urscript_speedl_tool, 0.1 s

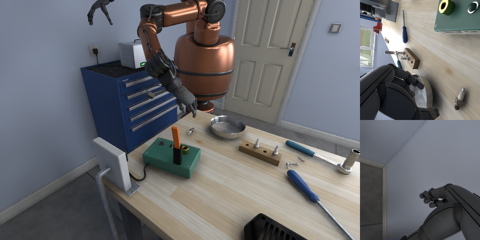R -402 42 1049, 0 100 0, -99 0 -15, 81, tips 13 -10 103, 18 89 104, 3 90 105, -11 90 102. L 38 336 633, 21 91 36, -78 -7 62, 23, tips 13 -15 104, 13 -64 106, 5 -36 62, -8 -34 56. Camera 447, 1 50 86, 100 -1 0

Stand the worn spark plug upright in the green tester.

speedl(in_tool([-0.001, 0.000, 0.000, 0.00, 0.00, 0.00]), a=5) # right
rq_move(0) # right
set_thumb([0.000, 0.000, 0.000]) # right
set_index([0.000, 0.000, 0.000]) # right
set_middle([0.000, 0.000, 0.000]) # right
set_ring([0.000, 0.000, 0.000]) # right
speedl(in_tool([0.051, 0.028, 0.098, -0.04, -0.01, -0.47]), a=5) # left
rq_move(180) # left
set_thumb([0.000, 0.000, 0.000]) # left
set_index([0.000, 0.000, 0.000]) # left
set_middle([0.000, 0.000, 0.000]) # left
set_ring([0.000, 0.000, 0.000]) # left
